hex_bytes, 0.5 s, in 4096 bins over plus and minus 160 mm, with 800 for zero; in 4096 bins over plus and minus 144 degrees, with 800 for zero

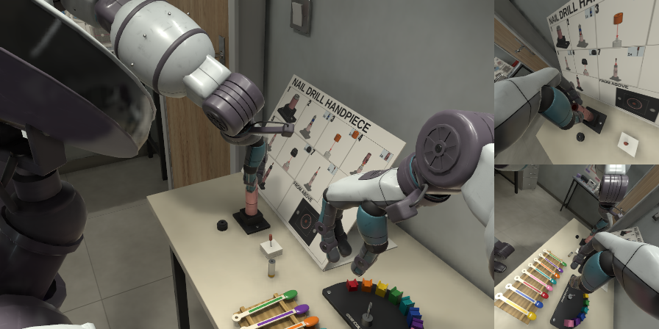R 153 432 474, 1 100 0, -55 0 83, 17, tips 21 39 153, 34 77 155, 9 77 154. L 15 510 800, -2 100 -1, -18 -1 -98, 14, tips 23 -40 152, 33 -75 154, 8 -74 154. Camera 628, 0 51 86, 100 -1 0

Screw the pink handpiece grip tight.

8017FC800800800800DA980080080080080080080080080080680B8038007FDA94FEC800800800800800800800800800
